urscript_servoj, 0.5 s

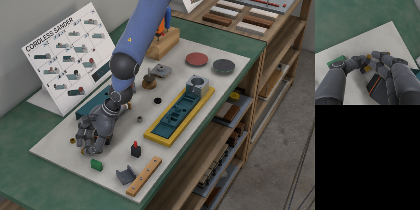R joints 89 5 -131 81 -36 -22 -144, 901 101 49, 48 12 -87, 59 -78 22, 10, tips 0 -15 177, 15 20 178, -15 14 178. Torso joints 926. Base. Camera 438 1167 1158, 15 -76 -63, -98 -19 0
servoj([1.5528, 0.0798, -2.2872, 1.4106, -0.6262, -0.3838, -2.5086])
rq_move(239)
set_thumb([0.000, -0.015, 0.177])
set_index([0.015, 0.020, 0.178])
set_middle([-0.015, 0.014, 0.178])
set_torso([0.926])
set_base([0.000, 0.000, 0.0000])

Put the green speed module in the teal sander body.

servoj([1.5527, 0.0804, -2.2870, 1.4106, -0.6247, -0.3820, -2.5099])
rq_move(230)
set_thumb([0.000, -0.018, 0.176])
set_middle([-0.015, 0.017, 0.177])
